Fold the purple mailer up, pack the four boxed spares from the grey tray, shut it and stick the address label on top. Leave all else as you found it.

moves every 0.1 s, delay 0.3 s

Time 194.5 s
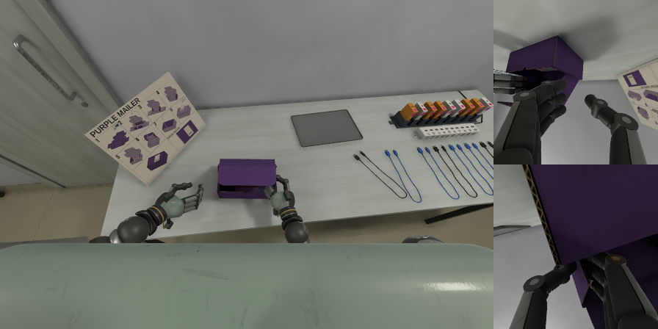C560 R524672338474510596404484476000t500494641i523508646m500508645r477508645e601622260 L451660321546558567417502555029t500524645i523478647m500478647r477477646e358576251 E500560

L504482509487512514500t500503500i500497500m500496500r500497500
L508482510489514514500t500501500i500499500m500499500r500499500
L513481512491517515500t500503500i500497500m500497500r500497500
L519478513494521516500t500501500i500499500m500500499r500499500
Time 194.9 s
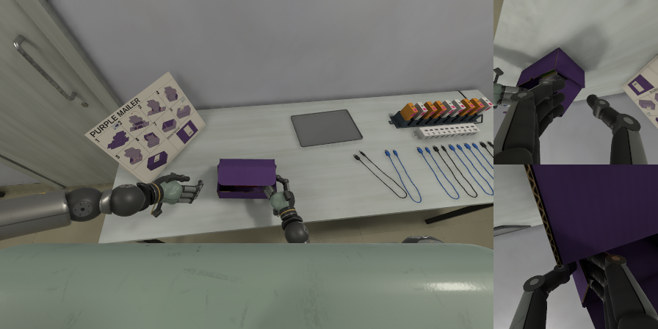C560 R524672338474510596404484476000t500494641i523508646m500508645r477508645e601622260 L451654323541578547426497568035t500527645i523474647m500474647r477474646e357567259 E500560

L524478513497524515500t500504500i500496500m500496500r500496500
Rt500519490r500486493 L529478514498526514500t500501500i500500499m500499500r500499500e535497563
L537481513497526513500t500504500i500497500m500496500r500497500e546494567
L545484512494526513500t500501500i500499500m500499500r500500501e558485571
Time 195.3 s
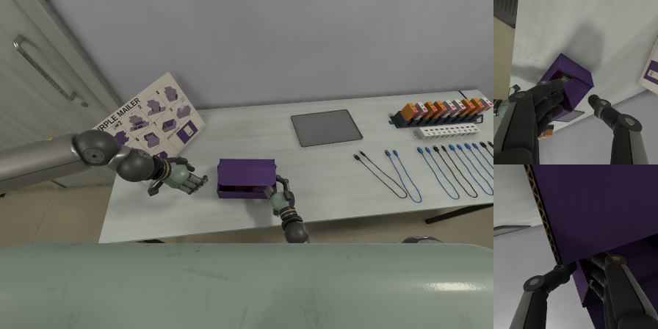C560 R524672338474510596404484476000t500494641i523508646m500508645r477508645e601622260 L457645328533590530451489587039t500529645i523472647m500473647r477472647e365569280 E500560

L553492510490522513500t500504500i500496500m500496500r500497500e572473572
L558500508486517513500t500506500i500493500m500494500r500494500e586464566
L559508505484513513500t500503500i500497500m500497500r500497500e593469552
L556513502485510511500t500505500i500495500m500495500r500495500e593474536
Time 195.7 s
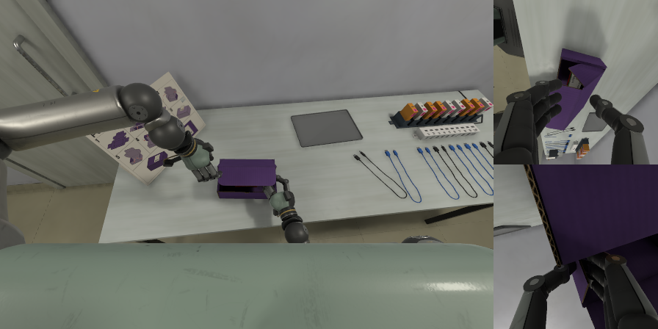C560 R524672337474510596404484476000t500494641i523508646m500508645r477508645e601622260 L478640333520598508492494599046t500532645i523469647m500469647r477469647e389563309 E500560

L542519499489507507500t500506500i500495500m500495500r500495500e573480520
L520524497496503503500r500495500e540492508
L504520496e514501503
Rr500484492 L498510497500500499500e503504501
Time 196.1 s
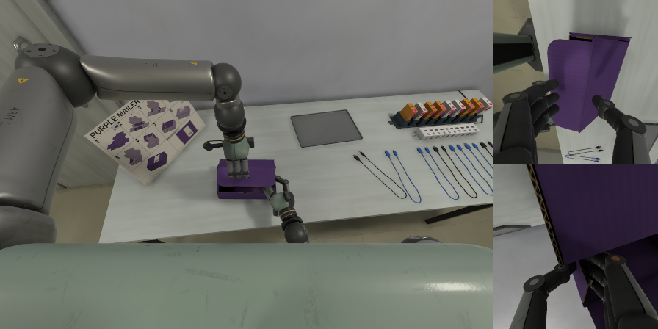C560 R524672337474510596404483476000t500494641i523507645m500508645r477509645e599622259 L498647333505599487504513599057t500538645i523463647m500463647r477464647e425550325 E500560

L498502499
hold
hold
hold
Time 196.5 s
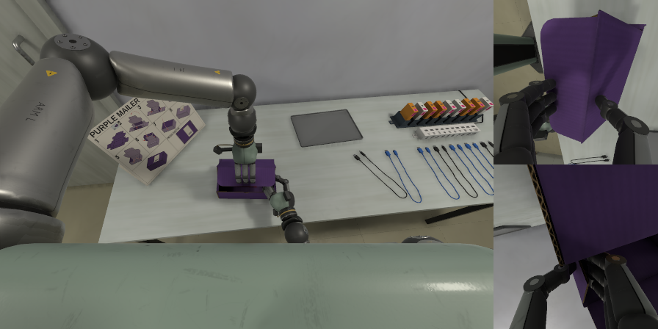C560 R524672337474510596404484476000t500494641i523507645m500508645r477508645e600622259 L499651333505599486504513599061t500540645i523461646m500462647r477462647e430551326 E500560

hold
R497501499500496498500t500510496i500492496m500492496r500492496
R496501498500492496500t500501500i500499500m500499500r500499500
R498501498499491495500t500499500i500501500m500501500r500501500
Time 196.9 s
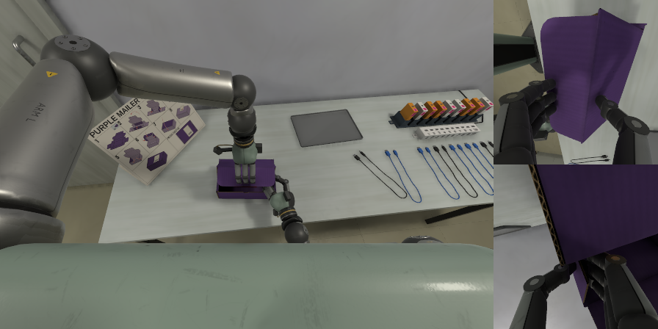C560 R524672337474510596404484476000t500494641i523507645m500508645r477508645e600622259 L499651332505599486504513599062t500541645i523461646m500462647r477462647e429551326 E500560

R501501499499492494500t500500499i500499500m500499500r500499500
R503501499500493495500i500499499m500499499r500500499
R503500498500494496500r500499499
R501498493500496497500t500498500i500502499m500503499r500503499
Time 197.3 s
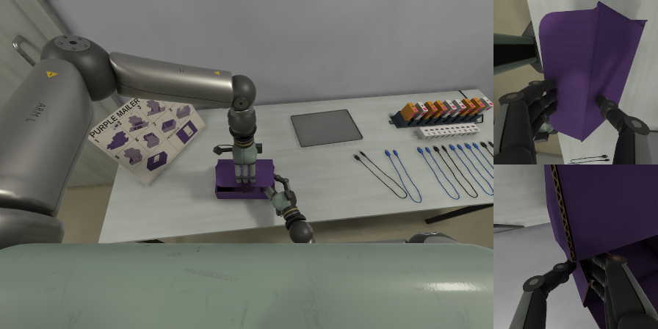C560 R524673337464513592407491465000t500492642i523509646m500509646r477510646e605618262 L499651332505599486504513599062t500541645i523461646m500462647r477462647e429551326 E500560

R500497486500497498500t500492501i500509500m500509500r500508500
R501494475t500487502i500512500m500511500r500510501
R503493466t500488502i500509501m500508501r500507501
R507494463t500493502r500503501
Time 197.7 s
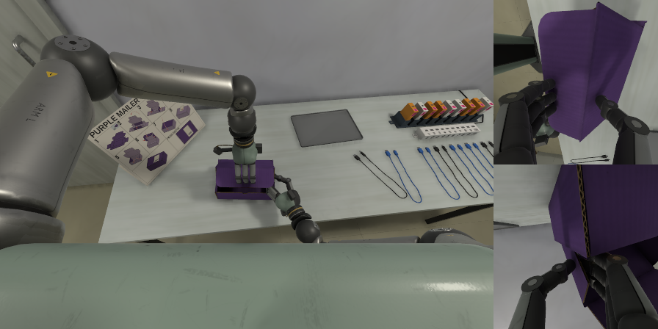C560 R525672334459514590409494460005t500489642i523511645m500512645r477512645e609615261 L499651332505599486504513599062t500541645i523461646m500462647r477462647e429551325 E500560

R514495465499500500500t500498502i500501501m500500501r500500501
R534494478496501500500t500502500i500499500
R550492492491501500500t500500501i500499500m500500501
R542490508481501500500t500501500
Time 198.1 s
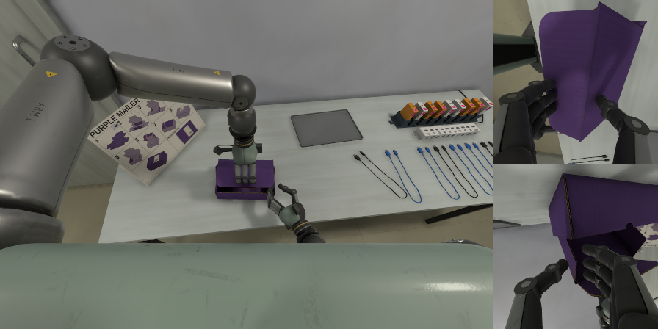C560 R531670318459516590409493460023t500479645i523520646m500519646r477519646e614613254 L499651332505599486504513599062t500541645i523461646m500462647r477462647e429551326 E500560

R525487519472502500500t500506498i500497499m500497499r500496499
R515484524469502499500t500501500i500499500m500498500r500498500
R508487523473502499500t500502499m500498499
R504491523477502498500t500506498i500497499m500496499r500497499
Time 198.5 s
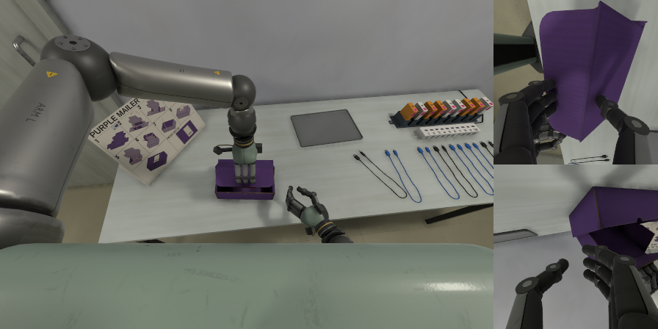C560 R546666323461544581408481466019t500482644i523518646m500518647r477517646e631592254 L498651332505599486504513599062t500541645i523461646m500462647r477462647e429551326 E500560

R502494523480501498500t500499501i500501501m500499500r500499500e506472520
R503494524481501499500t500503499i500498499m500498499r500498499 Li500501501
R501495527480501498500t500502500i500499500m500499500r500498500
R497498534480501497500t500501500i500499500m500499500r500499500
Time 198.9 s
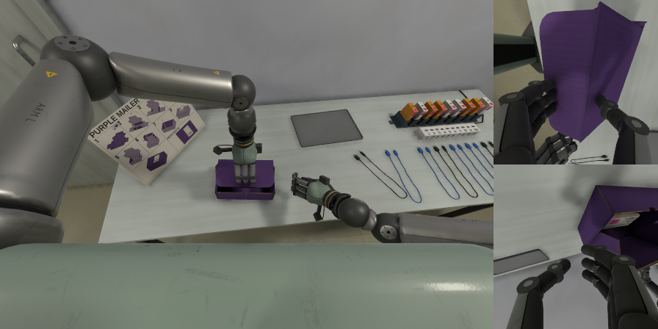C560 R549663331464567565407474476013t500485643i523516646m500516646r477515646e637576260 L498651332505599486504513599062t500541645i523461646m500462647r477462647e429551326 E500560

R494500542480501496500t500497501i500501501m500502501r500502501 Li500501500
R491501546479502496500t500494502i500503501m500504501r500504501
R488501548478502496500e457500566
R486502550477502496500t500498501i500501500m500501500r500501500e446496569 Li500501499
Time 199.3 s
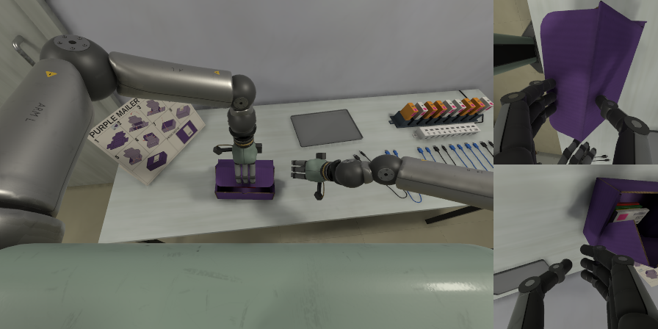C560 R548663346468584544405472485013t500485644i523516646m500515646r477515646e631573276 L498651332505599486504513599062t500541645i523461647m500462647r477462647e429551326 E500560

R476505545479501496500t500498500i500501500m500501500r500502500
R460510539482501496500
R448513530487501496500e416502551
R444515519493501496500e422502536
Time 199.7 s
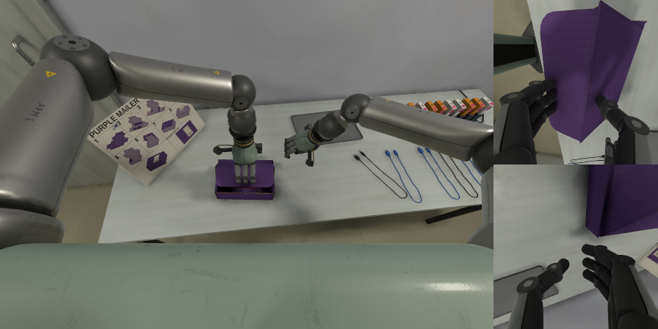C560 R543665365473595516404473497020t500481645i523518647m500518647r477517647e610573303 L498651332505599486504513599062t500541645i523461647m500462647r477462647e429551325 E500560

R446518510496500496500
R454521501498500497500
R467522492499500499500
R479523484 Li500499500
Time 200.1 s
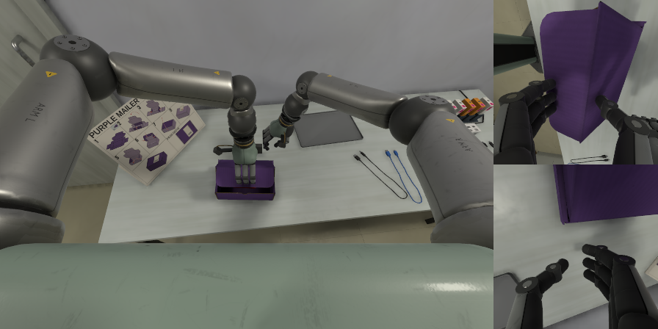C560 R520672375478598501402478502021t500480645i523519647m500519647r477519647e578575319 L499651332505599486504513599062t500541645i523462646m500462647r477462647e429551325 E500560

R491516486
R497507492
hold
hold
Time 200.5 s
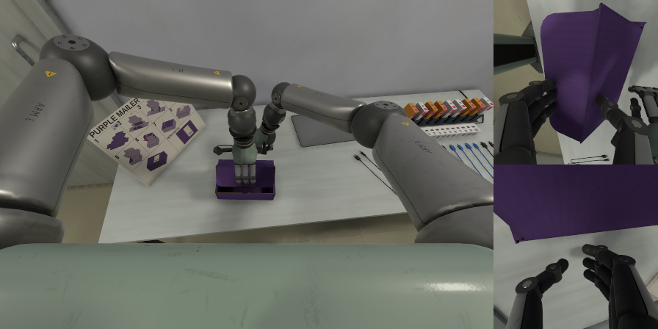C560 R509681371479598500402479502022t500480645i523519647m500519647r477519647e568580319 L499651332505599487504513599062t500541645i523461646m500462647r477462647e429551325 E500560

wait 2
Li500500501
R499499498 Lt500499500
hold
Li500501500
hold
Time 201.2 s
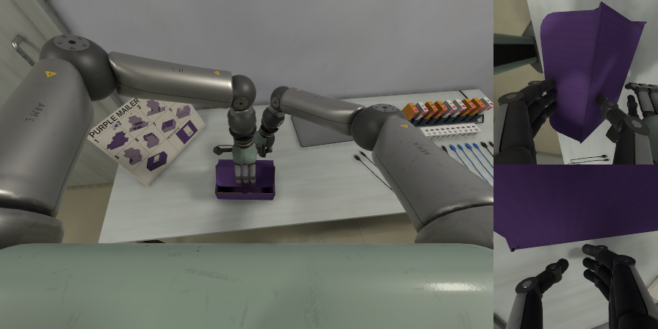C560 R509682371479598500402479502022t500480645i523519647m500519647r477519647e568581319 L499651332505599486504513599062t500541645i523461647m500462647r477462647e429551325 E500560

hold
R499498497e496500501 L495509493517499501500t500499499e496496500
R497498496500501499500 L491517488534498500500e497495500
L492517488533499499500e503505501
L497515494525499499500
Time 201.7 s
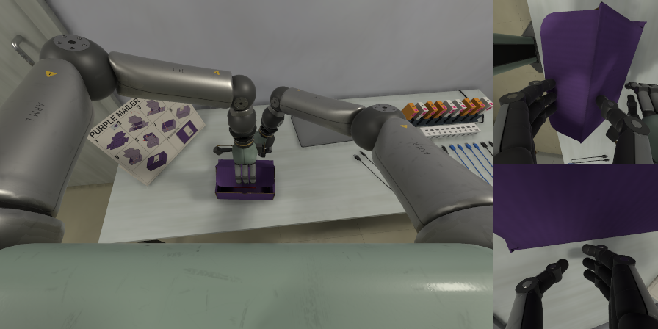C560 R509682370479598500402479502022t500480645i523519647m500519647r477519647e568581319 L498653331504600496504504600062t500541645i523461647m500462647r477461647e429550325 E500560

L499516502514500500500
R500501500 L500517509504500500500t500500501i500501500
L500516512496500500500
L499515511491500499500
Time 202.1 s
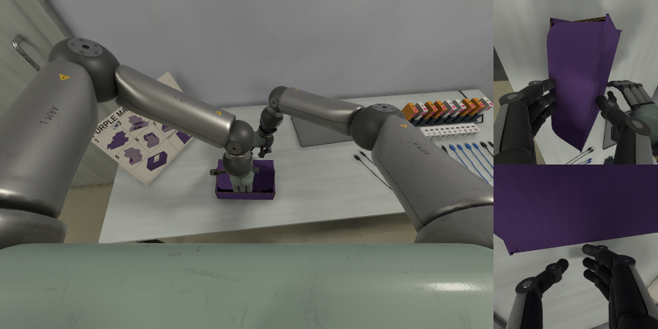C560 R508681370480598501402480503022t500479645i523519647m500519647r477519647e568581320 L496660331506594533502467594061t500540644i523461647m500462647r477461647e432554326 E500560

L499512506493500499500
L499509500
L500508496t500498500i500502500
L500508494499500500500t500499500i500501500
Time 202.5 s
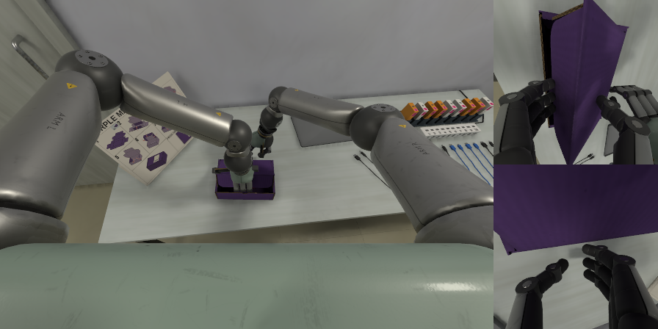C560 R508681370480598500402480503022t500479645i523519647m500519647r477519647e568581319 L496667334506597524502476597064t500542645i523460647m500460647r477460647e430557325 E500560

L500507494t500496500i500502500m500502500r500502500
L499506494t500494500i500503500m500503500r500503500
L500506494496501500500t500497500i500501500m500501500r500501500
L500506494491500501500t500501500i500499500m500499500r500499500
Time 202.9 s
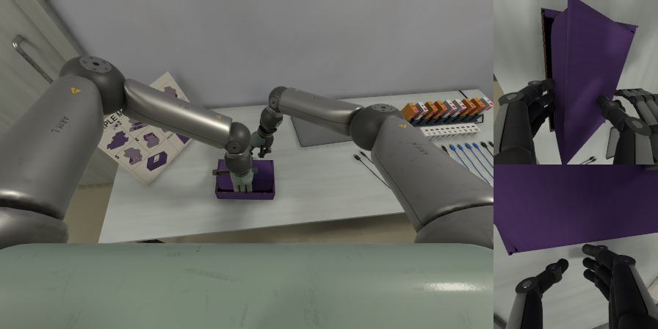C560 R508681370480598500402480503022t500479645i523519647m500519647r477519647e568581319 L496669333506597524502476597065t500543645i523460647m500460647r477460647e430559325 E500560

L500505494488500501500
L500505493486500500500t500499500
L499505493487500500500t500499500
L499506492488500500500t500499500i500498500m500498500r500498500
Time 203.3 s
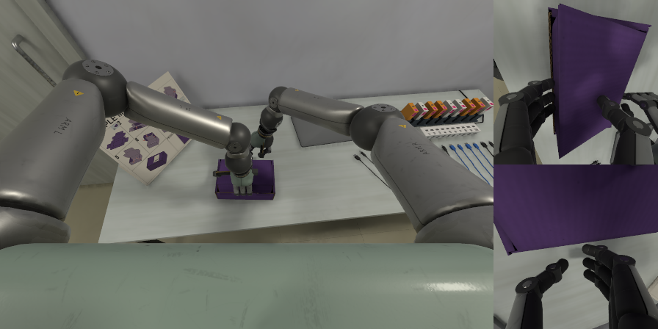C560 R508681370480598500402480503022t500479645i523519647m500519647r477519647e568581319 L496671331505599512502488599068t500545645i523459647m500460647r477460647e430561325 E500560

L500505492490501500500t500503500i500495500m500495500r500495500
L500505493492501500500t500506500i500492500m500492500r500492500
L500505495494500500500t500507500
L500505496495500500500
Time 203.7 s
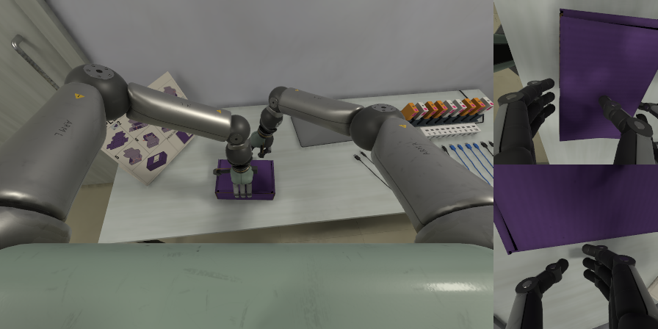C560 R508681370480598500402480503022t500479645i523519647m500519647r477519647e568581319 L496673329505600498502502600071t500547645i523458647m500458647r477458647e430563324 E500560

L500505498
L500505498
L500506498t500503501
hold
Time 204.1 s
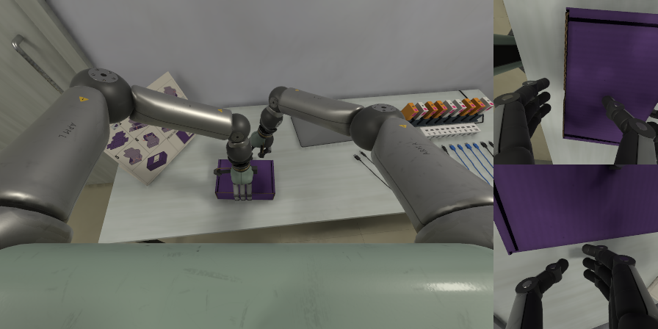C560 R508681370480598501402480503022t500479645i523519647m500519647r477519647e568581320 L496675328505600493502507600082t500551644i523451647m500452647r477452647e431564324 E500560

hold
hold
Lt500502501
hold
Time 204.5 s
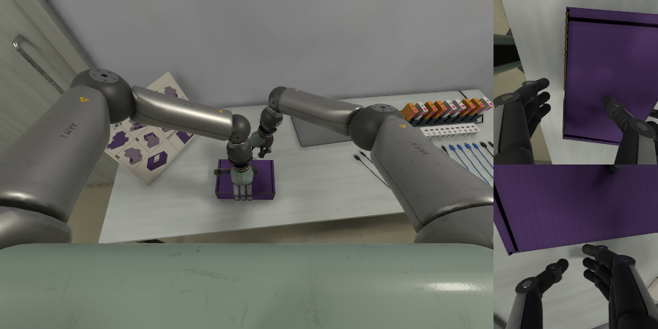C560 R508681370480598501402480503022t500479645i523519647m500519647r477519647e568581320 L496675328505600494502506600082t500551645i523451647m500452647r477452647e431564325 E500560

R500500500
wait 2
R501473499 L499483501e499487502
R502448498501500500500t500499500i500501500m500502500r500501500 L496461506495500500500t500499500i500501500m500501500r500501500
R507441490504500499500 L489456519494500501500t500496500
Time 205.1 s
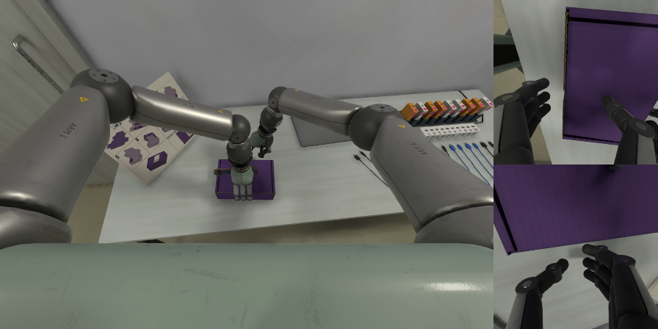C560 R508681370480598500402480503022t500479645i523519647m500519647r477519647e567581320 L496675328505600494502506600083t500552645i523451647m500451647r477452647e431564324 E500560

R513448476508499496500t500498500i500502500 L481466530492501502500t500488500i500505500m500504500r500504500
R520458466512499494500t500497500i500503500m500503500r500503500 L476475538492500502500t500497500i500502500m500502500r500502500
R525472461514498493500t500499500i500501500m500501500r500501500e540483489 L476482539492500502500t500498500r500501500
R528478457516498492500t500497500i500503500m500503500r500504500e535473491 L474485541492500502500t500491499i500505500m500506500r500505500
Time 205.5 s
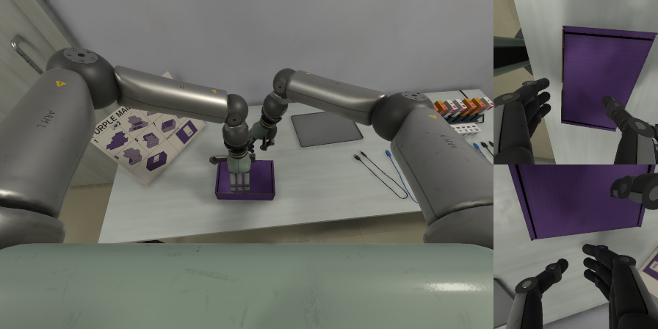C560 R511659365482598507402482501024t500479645i523520647m500520647r477520647e582571319 L491660336503599487502513599079t500549645i523452647m500453647r477453647e427553325 E500560

R530480453517499492500t500499500i500501500m500501500r500501500e525465494 L474485542492501503500t500502500i500502500m500502500r500501500
R534482453516500493500t500496500i500504500m500503500r500504500e521462495 L481488530495501502500t500499500i500504500m500503500r500503500
R540484456515501496500t500495500i500505500m500505500r500505500e525475487 Lt500494500i500504500m500504500r500504500
R543491468511503502500e546497469 L498498501t500501500i500501500m500500499r500500499
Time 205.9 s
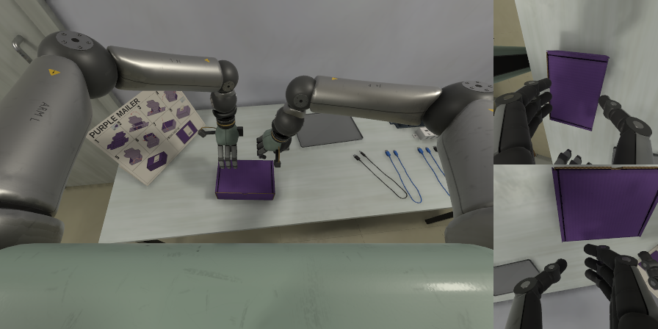C560 R524649348493595531400494496029t500476645i523522647m500523647r477523647e598560315 L480653354500597474502526597069t500543645i523456647m500457647r477456647e433549326 E500560

R544500482506505508500m500503500 Lt500498500i500502500m500502500r500501500
R547506491503506511500t500499500i500501500m500501500r500500499 Lt500502500i500499500m500499500
R548508496502507514500m500499500r500499500e564504415
R548508500501507516500i500499500e552498412
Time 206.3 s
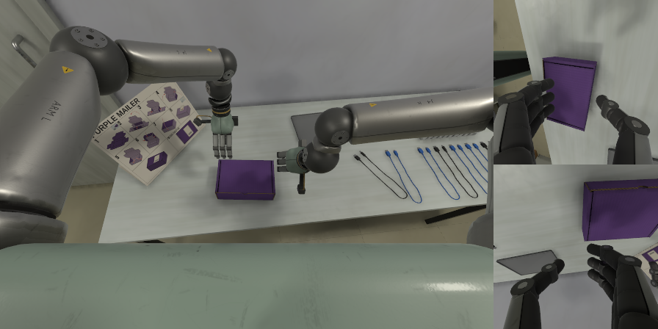C560 R542645335493588547400492500037t500472645i523527647m500527647r477527647e618556301 L478651357500596473502527596067t500543645i523459647m500458646r477458647e436548326 E500560

R549508502501507517500t500501500r500499500
R555510503502508519500
R560511503503509520500t500502500i500499500m500499500r500499500
R561511502503509521500t500505498i500497499m500497499r500497499
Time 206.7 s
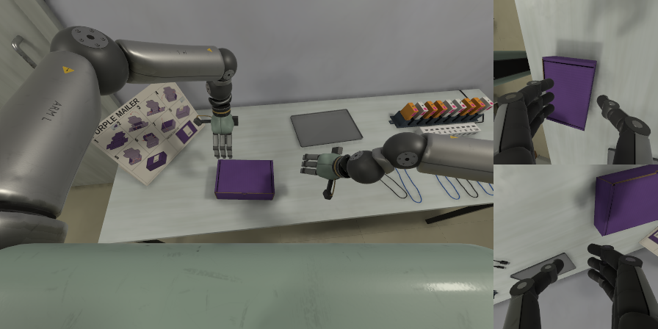C560 R566649335477584550406467513037t500472645i523526647m500526647r477526647e639557265 L478651357499596473502527596068t500543645i523458647m500458647r477458647e435548326 E500560

R561511502502509521500t500502500i500499500m500499500r500499500
R561511502502509520500t500505499i500497500m500497500r500498500
R560512502502509520500t500500501i500499500m500499500
R559512501502509520500t500502500i500498500
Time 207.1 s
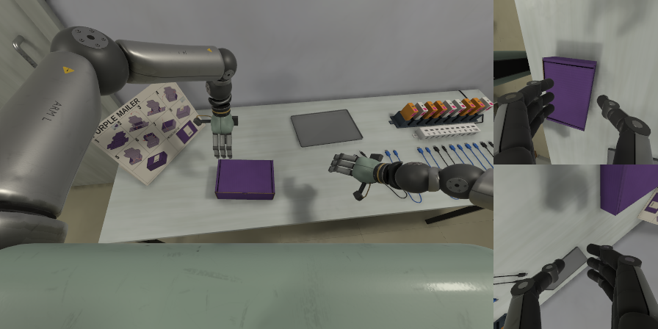C560 R589653336462574556421443522032t500475644i523525646m500525646r477524646e644553242 L478651358499596473502527596068t500543645i523458647m500458647r477458647e435548326 E500560

R558512501502509520500t500505499i500497499m500497499r500497499
R558511501502510520500t500499500i500499500m500499500r500499500
R550509501502508517500t500500501
R535506500501506512500t500498501i500500501e494523529
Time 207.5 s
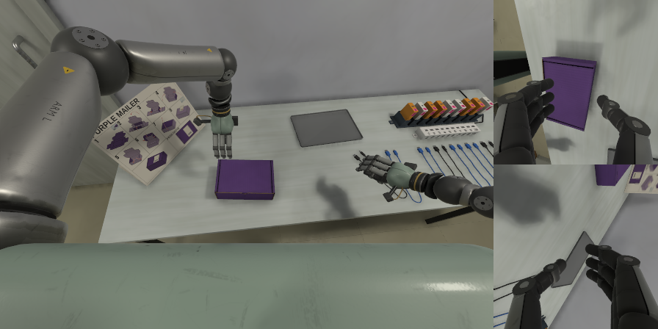C560 R615659337450559564445422530029t500477644i523523646m500523646r477523646e643554242 L478651358499596473502527596068t500543645i523458647m500458647r477458647e435548326 E500560

R527505500501505510500e492526526
R525503502502505509500e489535523 L498500498
R521504500501504508500r500499500
R510501499501502505500
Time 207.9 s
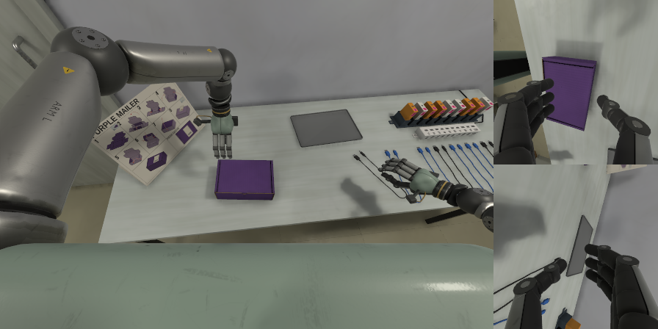C560 R635663338445546570468412534028t500477645i523522647m500523646r477523646e641564253 L478652358499596473502527596068t500543645i523458647m500458647r477458647e434548326 E500560

hold
R499498500
hold
hold
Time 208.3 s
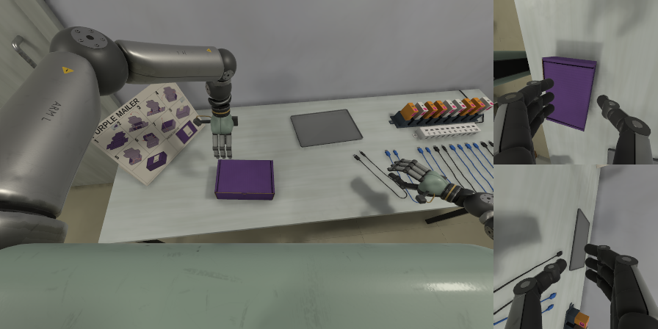C560 R639664338444543571474410534028t500476645i523522647m500523646r477522646e638574257 L478652357499596473502527596068t500543645i523458647m500458647r477458647e434548326 E500560

hold
hold
R498498498
R497497498 L498499498
hold
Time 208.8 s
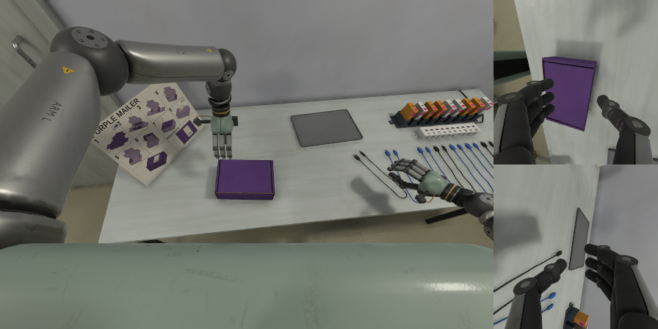C560 R640664338445543572474410534028t500476645i523522647m500523646r477522646e638574257 L478652357499596473502527596068t500543645i523458647m500458647r477458647e434548326 E500560

hold
hold
hold
B500497500
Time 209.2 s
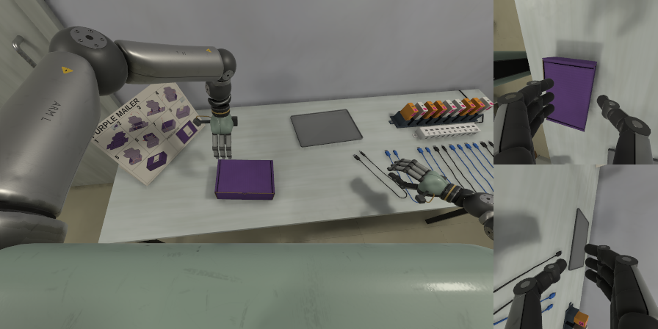C560 R639663338445543572474410534028t500476645i523522647m500523646r477522646e638573257 L478652357499596473502527596068t500543645i523458647m500458647r477458647e434548326 E500560

B500493500
B499488500
B499484500
B499479500
B499474500
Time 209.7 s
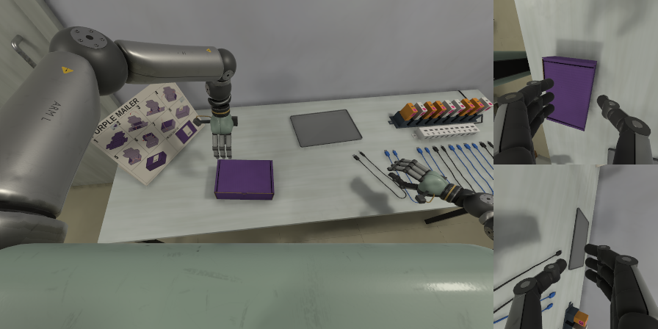C560 R640663338445543572474410534028t500476645i523522647m500523646r477522646e640574256 L478652357499596473502527596068t500543645i523458647m500458647r477458647e436548326 E500560

B499470500
B499467500
B499462500
B498459500
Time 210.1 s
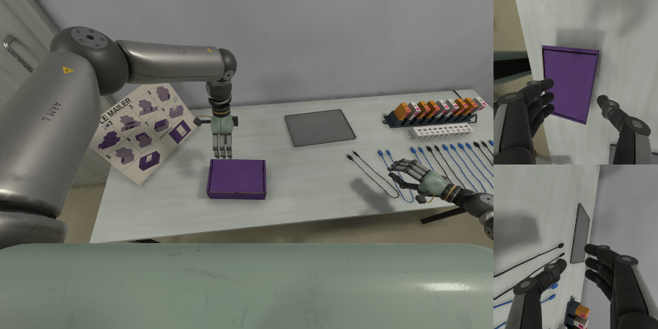C560 R640663338445543572474410534028t500476645i523522647m500523646r477522646e640574257 L478651357499596473502527596068t500543645i523458647m500458647r477458647e436548326 E500560

B498455500
B498453500
B498449500
B498446500
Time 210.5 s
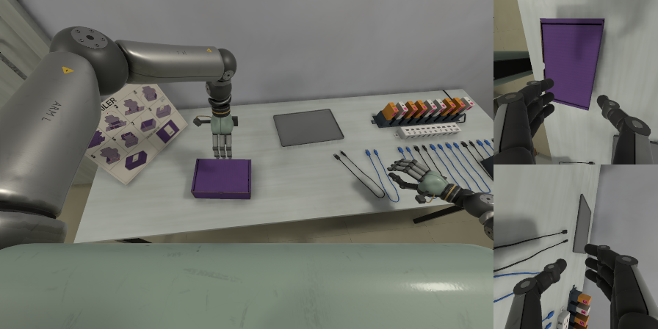C560 R640663338445543572474410534028t500476645i523522647m500523646r477522646e641574256 L478652357499596473502527596068t500543645i523458647m500458647r477458647e437548326 E500560

B498445500
B498442500
B498440500
R499499499 B498439500
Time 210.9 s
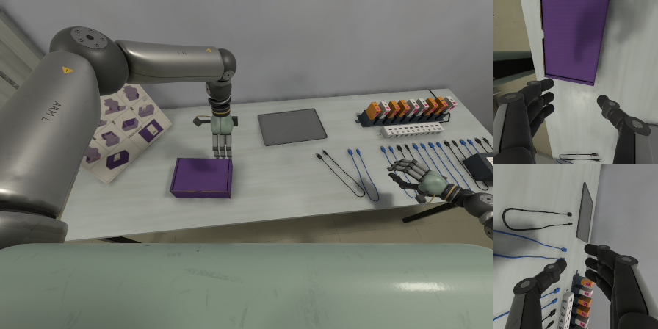C560 R640663338445543572474410534028t500476645i523522647m500523646r477522646e638573257 L478652357499596473502527596068t500543645i523458647m500458647r477458647e434548326 E500560

B497437500
B497437500
B498437500
B498438500
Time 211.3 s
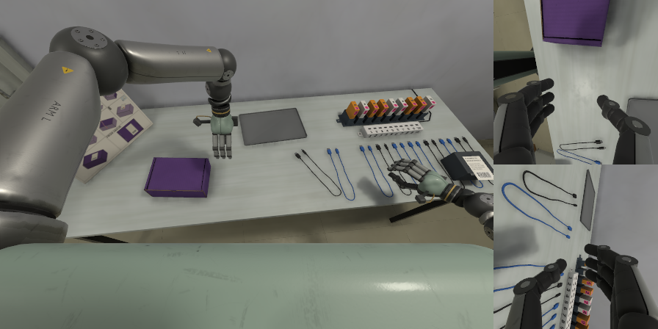C560 R639663338445543572474410534028t500476645i523522647m500523646r477522646e638573256 L478652357499596473502527596068t500543645i523458647m500458647r477458647e434548326 E500560

B498438500
B497436500
B497439500
B498439500
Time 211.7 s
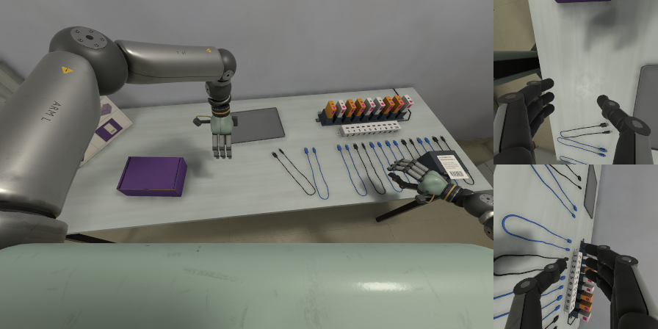C560 R639663338445543572474410534028t500476645i523522647m500523646r477522646e642573257 L477652357499596473502527596068t500543645i523458647m500458647r477458647e438548326 E500560

B498442500
B498444500
B498446500
B498448500
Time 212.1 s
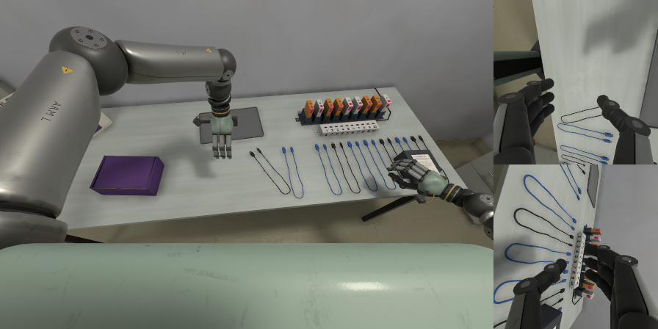C560 R639663338445542572474409533028t500476645i523522647m500523646r477522646e641573257 L477651357499596473502527596068t500543645i523458647m500458647r477458647e436548326 E500560

B498452500
B498453500
B498457500
B498461500
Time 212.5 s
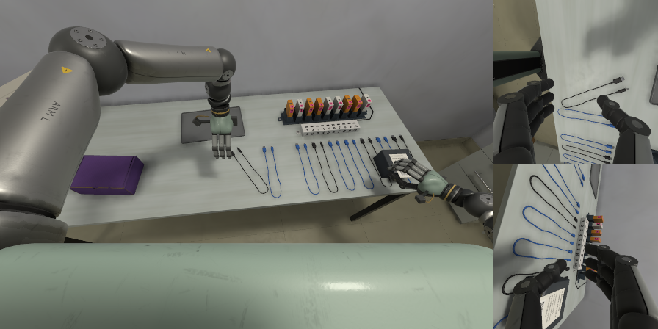C560 R639663338445543572474410534028t500476645i523522647m500523646r477522646e638573256 L477652357499596473502527596068t500543645i523458647m500458647r477458647e434548326 E500560

B499465500
B499468500
B499473500
B499478500
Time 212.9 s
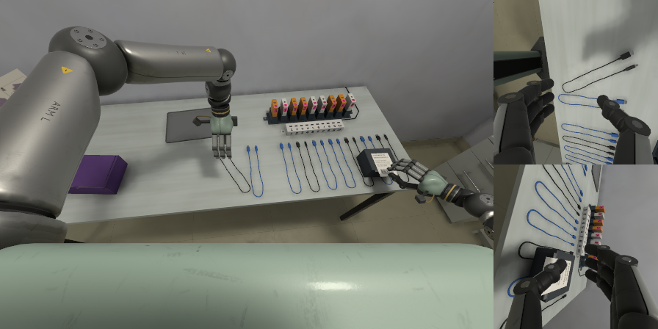C560 R639664338445542572474409533028t500476645i523522647m500523646r477522646e637573257 L477651357499596473502527596068t500543645i523458647m500458647r477458647e433548326 E500560

B500482500
B500486500
B499491500
hold
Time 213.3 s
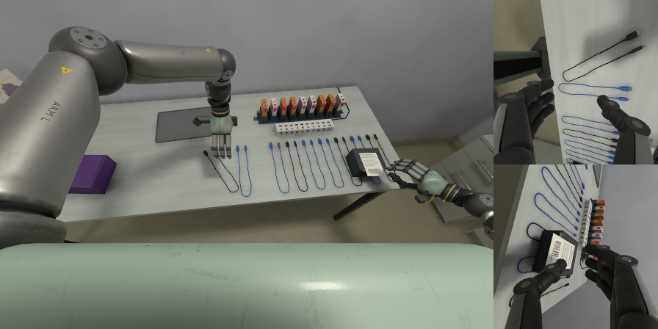C560 R639663338445543572474410534028t500476645i523522647m500523646r477522646e638573257 L477652357499596473502527596068t500543645i523458647m500458647r477458647e434548326 E500560

hold
hold
hold
hold
